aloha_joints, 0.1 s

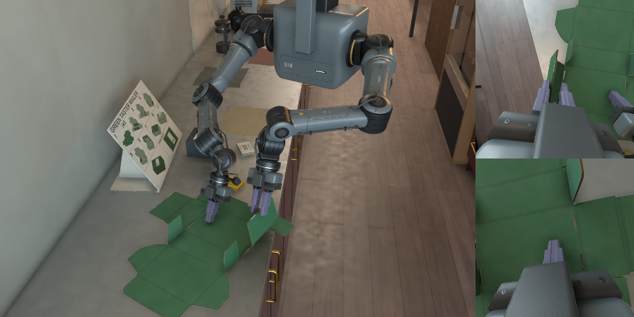R joints 54 13 -61 65 -56 -55 108, 651 -62 20, 47 -1 -88, -3 -100 0, 0. L joints 77 24 -78 77 -77 -37 132, 656 139 144, 48 7 -88, -3 -99 -10, 22. Torso joints 510. Base. Camera 1596 728 1063, -68 -48 -55, -55 83 -4
[1.351, 0.415, -1.369, 1.344, -1.342, -0.648, 2.310, 0.24, 0.945, 0.219, -1.058, 1.130, -0.970, -0.962, 1.887, 0.00, 0.510, 0.000, 0.000, 0.000]

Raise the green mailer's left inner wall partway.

[1.392, 0.434, -1.383, 1.371, -1.356, -0.603, 2.339, 0.24, 0.939, 0.218, -1.075, 1.117, -0.942, -0.949, 1.873, 0.00, 0.509, 0.000, 0.000, 0.000]
